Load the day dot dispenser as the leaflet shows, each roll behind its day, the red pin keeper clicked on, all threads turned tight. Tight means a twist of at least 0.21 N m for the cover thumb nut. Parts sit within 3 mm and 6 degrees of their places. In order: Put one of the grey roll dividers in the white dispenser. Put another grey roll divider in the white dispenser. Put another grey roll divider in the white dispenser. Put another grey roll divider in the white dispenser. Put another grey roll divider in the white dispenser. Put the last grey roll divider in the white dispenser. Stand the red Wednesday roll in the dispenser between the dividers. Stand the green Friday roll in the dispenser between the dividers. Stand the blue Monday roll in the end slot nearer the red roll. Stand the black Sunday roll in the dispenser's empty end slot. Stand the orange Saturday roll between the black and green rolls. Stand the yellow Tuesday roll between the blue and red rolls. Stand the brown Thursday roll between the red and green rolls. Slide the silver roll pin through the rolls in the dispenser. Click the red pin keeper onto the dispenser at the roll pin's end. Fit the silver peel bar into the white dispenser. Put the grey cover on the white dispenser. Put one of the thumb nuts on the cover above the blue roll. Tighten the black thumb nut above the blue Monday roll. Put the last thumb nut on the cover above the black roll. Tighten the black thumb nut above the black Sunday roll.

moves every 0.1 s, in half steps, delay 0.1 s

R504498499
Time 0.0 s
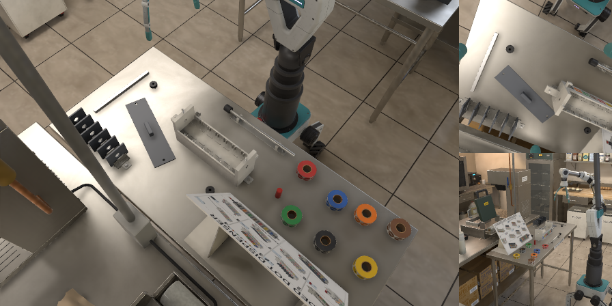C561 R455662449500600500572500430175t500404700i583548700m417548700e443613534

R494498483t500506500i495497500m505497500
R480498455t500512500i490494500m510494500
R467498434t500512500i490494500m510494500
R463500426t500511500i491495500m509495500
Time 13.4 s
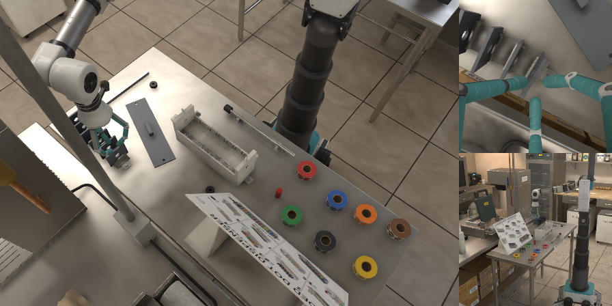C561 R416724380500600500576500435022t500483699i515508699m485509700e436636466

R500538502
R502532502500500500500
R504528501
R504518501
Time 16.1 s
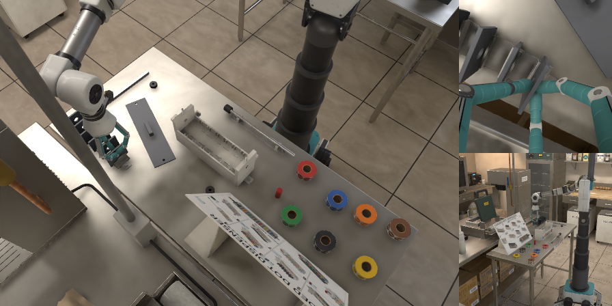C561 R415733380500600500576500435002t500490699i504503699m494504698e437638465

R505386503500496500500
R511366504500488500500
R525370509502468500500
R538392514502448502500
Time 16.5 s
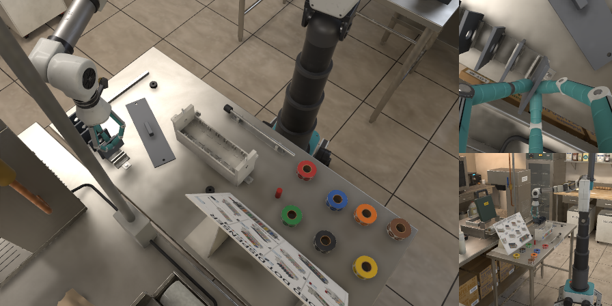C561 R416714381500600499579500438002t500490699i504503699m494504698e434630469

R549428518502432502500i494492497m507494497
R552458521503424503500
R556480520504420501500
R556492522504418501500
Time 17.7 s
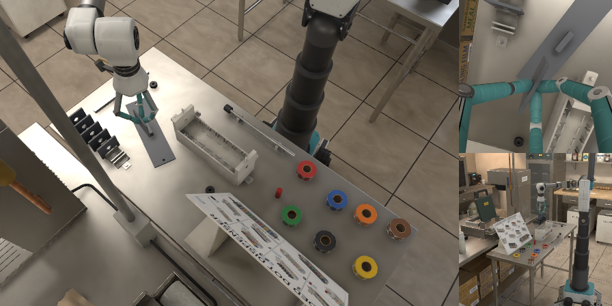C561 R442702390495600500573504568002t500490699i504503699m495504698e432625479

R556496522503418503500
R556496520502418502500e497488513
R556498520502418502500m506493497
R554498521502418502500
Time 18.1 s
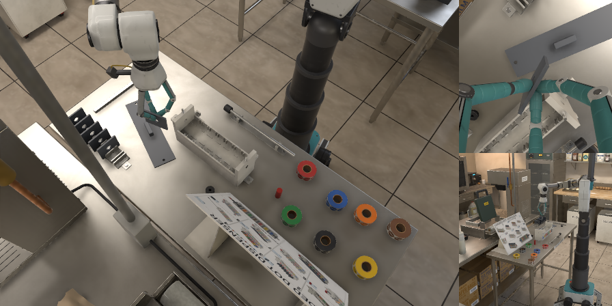C561 R452702394494600498531504595002t500490699i504503699m494504698e432624480

R556498522502418502500
R554498523502418502500
R556498522502418502500
R556498522502418502500
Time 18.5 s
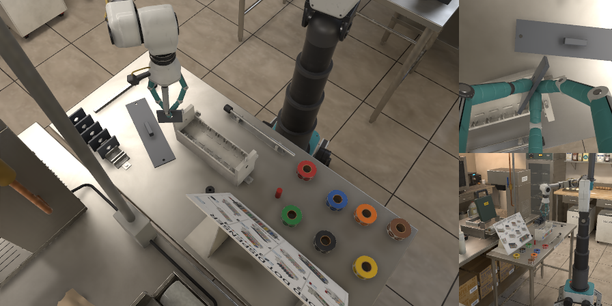C561 R461702397494600496482502598002t500490699i504503699m494503698e432623481

R556498522502418502500
R554504521502420502500
R545524517500432502500
R534548513500450502500i495492497
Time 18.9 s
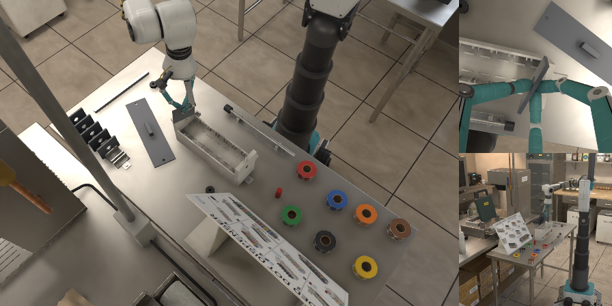C561 R470702401495600495437501578002t500490699i504503699m494503698e432624482

R520564508500472502500
R512564506
R504544501500496500500
hold
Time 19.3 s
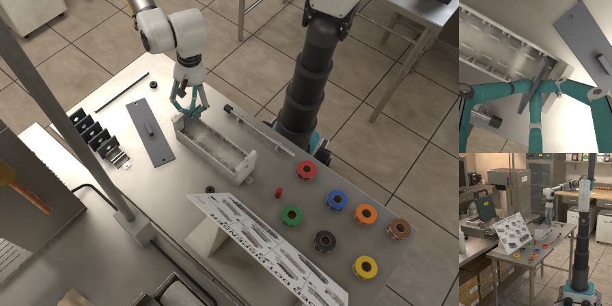C561 R473713402495600494425500566002t500490699i504503699m494503698e433628481

R502504502
hold
hold
R500502502497502497500
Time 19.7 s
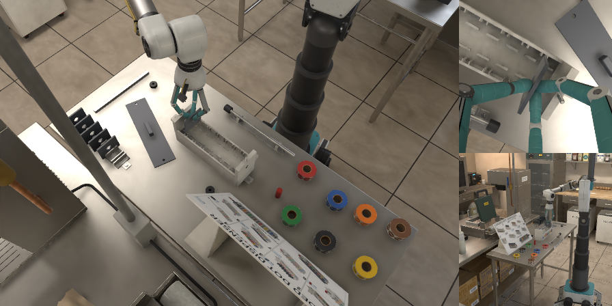C561 R473715402495600494424500565002t500490699i504503699m494503698e433628481

R498506502493504495500
R499510504
R501510504
R504508501
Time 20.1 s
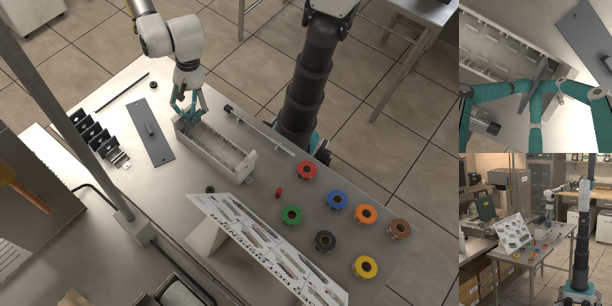C561 R473716402497600491426504567002t500490699i504503699m494503698e433628484

R504506501
R504504501502500498500
R502504500505500495500
R499506496507500494500
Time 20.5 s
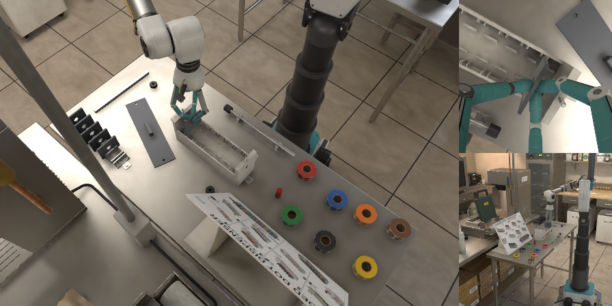C561 R473718402498600492426504567002t500490699i504503699m494503698e433628484

R498506492508500492500
R499504494507500494500
hold
hold
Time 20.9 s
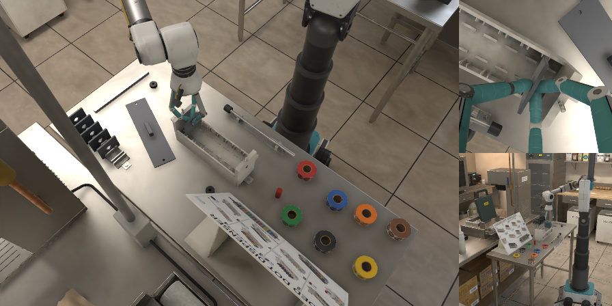C561 R472719401502600496426504567002t500490699i504503699m494503698e433629482

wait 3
R502498502
hold
R502500502m505493497
hold
hold
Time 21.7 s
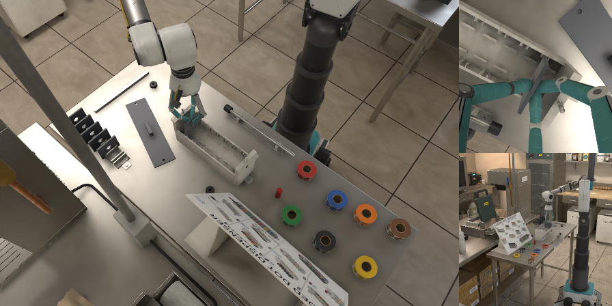C561 R472719401502600496426504567002t500490699i504503699m494503698e433629482

hold
R502508500e498494502
R502516500502500500500
R502516500
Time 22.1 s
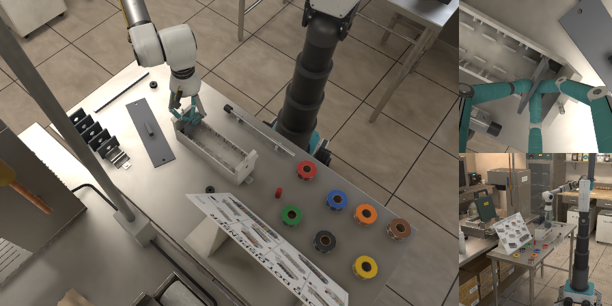C561 R472721401502600497426504567002t500489699i504503699m494503698e433629482

hold
R502500502
hold
hold
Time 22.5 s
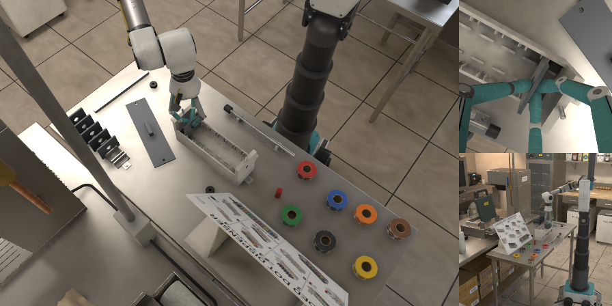C561 R472722401502600497426504567002t500489699i504503699m494503698e433629481

Rt500506498i496494498m504495498
Rt500502499i499498499m501498499
Rt500499500i501500500m499500500
Rt500499500i501501500m499501500
Rt500499500i502501500m498501500
Rt500498500i503501500m498501500
Rt500495500i507504500m494503500
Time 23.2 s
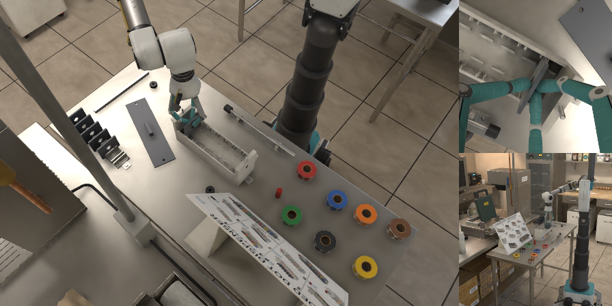C561 R472722401502600497426504567008t500486699i507504699m492504698e433629481

Rt500495500i508504501m494504501
Rt500498500m495503501
Ri503502500m497502501
hold
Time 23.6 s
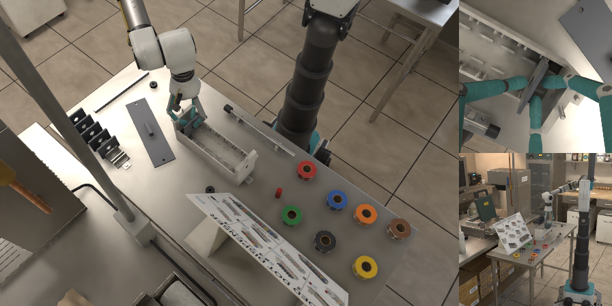C561 R472722401502600497426504567021t500483699i515509699m485508699e433629481

hold
R504492499
R504466499
R500432500
R483398496
R459382493
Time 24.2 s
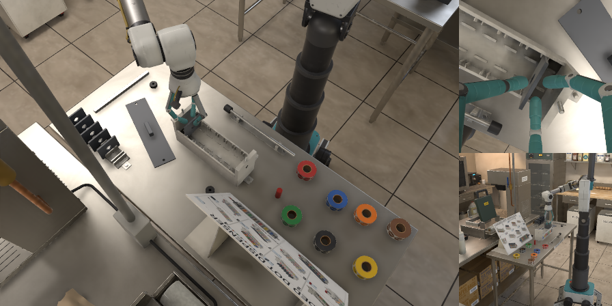C561 R472715401502600497426504567022t500483699i515509699m485509700e432626482

R425398484
R392428477502498502500
R368462470
R358482469503498503500
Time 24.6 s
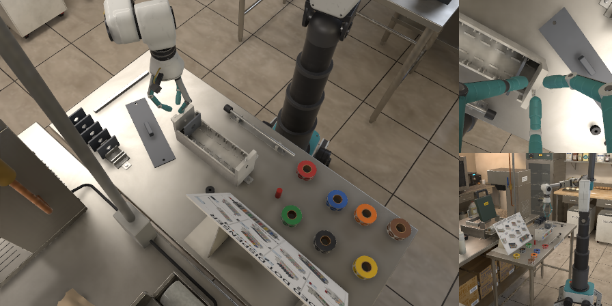C561 R457699398502600497425503567022t500483699i515509699m485509700e431620485

R355492467
R355496467501498504500
R358502469501498504500
R362512470501498504500
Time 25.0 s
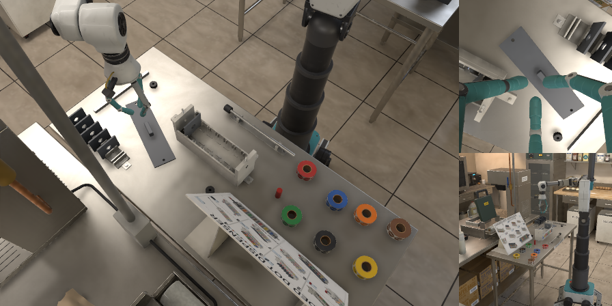C561 R431698393502600499425502566022t500483699i515509699m485509700e431620482

R379538472501498504500
R403568477
R437598485
R466610493
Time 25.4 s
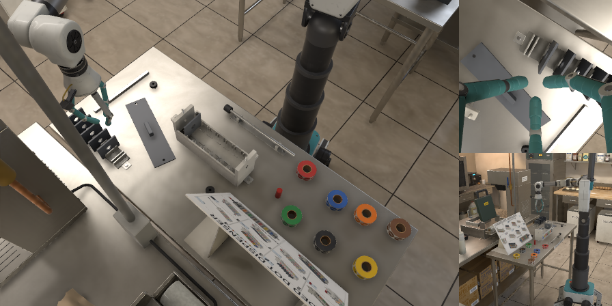C561 R410706388501600500424501565022t500483699i515509699m485509700e432624474

R489604498
R500584500e509528486
R504552501
hold
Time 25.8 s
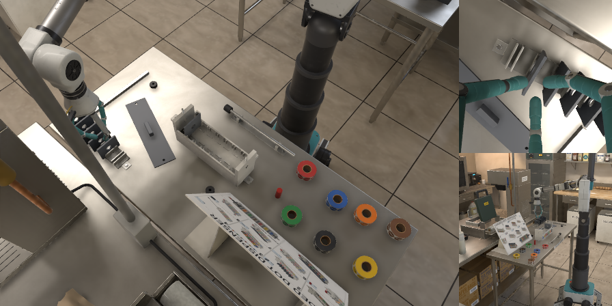C561 R407724388500600500424500565022t500483699i515509699m485509700e433629471

hold
hold
hold
hold
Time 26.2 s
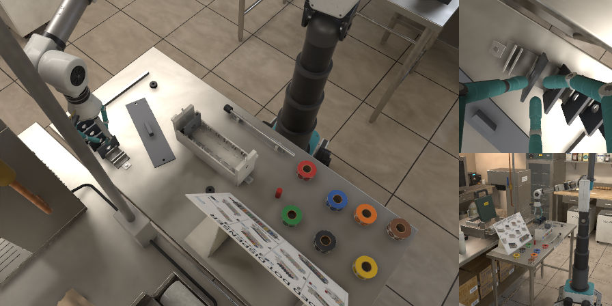C561 R407725388500600500424500565022t500483699i515509699m485509700e433629471

hold
R504496501
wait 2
R504510499
R504526499500498502500
R504536499
R502534500
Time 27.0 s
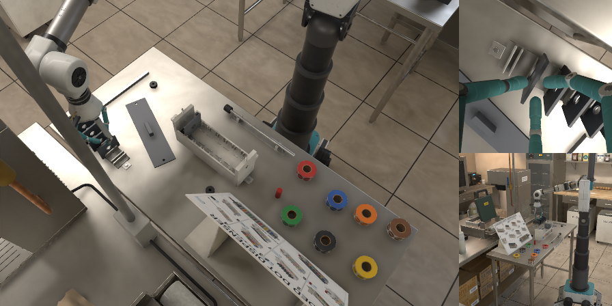C561 R407728388500600500424500565022t500483699i515509699m485509700e434631470

R502520502
hold
R504500501
hold
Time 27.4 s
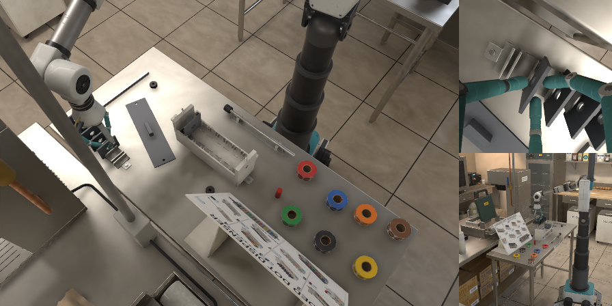C561 R407732388499600500423500564022t500483699i515509699m485509700e434632469

hold
Rt500505500i496498500m504497500
hold
Rt500505500i496498500m505497500
Rt500505500i496498500m505498500
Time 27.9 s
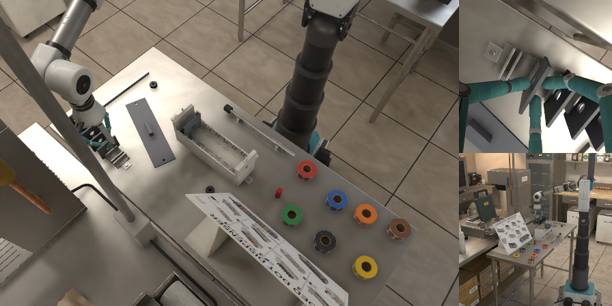C561 R407732387499600500424500564013t500487699i511507699m489506700e434632469

Rt500505500i496498500m505498500
Rt500501500i496497500m505497500
Rt500499500i496497500m500499500
Ri496497500
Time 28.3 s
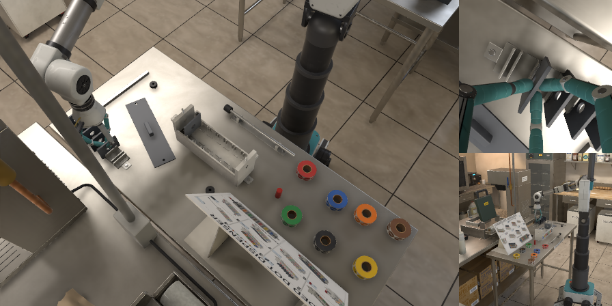C561 R407732387499600500424500564006t500489700i508505700m493505700e434632469

Ri496497500
Rt500504498i497497498m505497498
Rt500509497i493495496m510494496
Rt500510496i491494495m512493495
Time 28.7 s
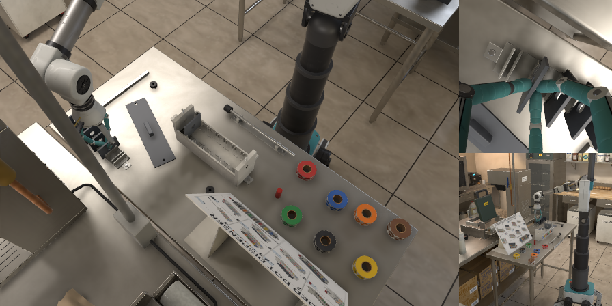C561 R407732387499600500424500564003t500489699i505504699m494504699e434632469

hold
Rt500509497
Ri491493496
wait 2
R502462502
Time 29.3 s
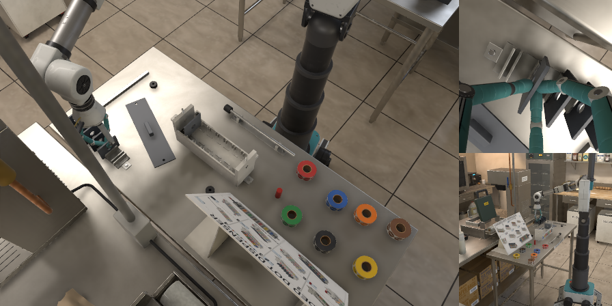C561 R407732387499600500424500564002t500490699i505504699m495504699e434632469

R504424501
R511380502
R524360505
R558368510498500500500
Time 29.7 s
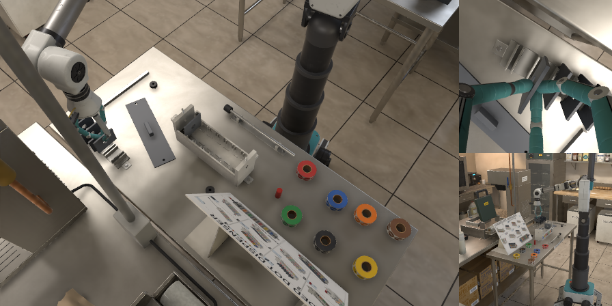C561 R408716388499600499424499564002t500490699i505504699m495504699e432625473

R593392514498500500500
R627432518498500502500
R648464520498500502500
R659488522497500503500
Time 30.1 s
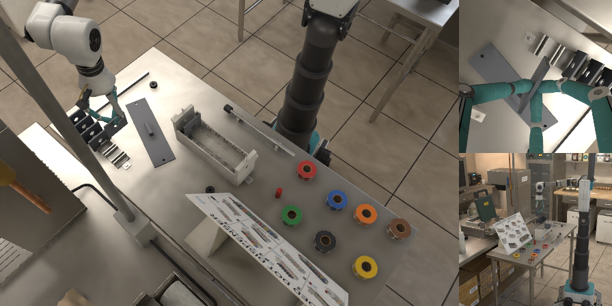C561 R427702390497600498423499564002t500490699i505504699m495504699e431620480

R663498523
R663498523496500501500
R663500523497500503500
R661500521
